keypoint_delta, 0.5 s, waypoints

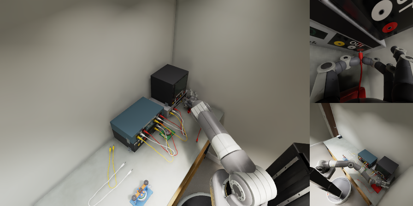R 310 972 1145, -18 44 88, 52 -72 46, 4, tips 0 -16 158, 30 92 177, 0 11 162, -30 94 177. Base. Camera 1017, 0 67 75, 100 1 0

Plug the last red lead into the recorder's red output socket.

R489499505503497502499504497t500522485i500501499m500465471r500500499 B500500500
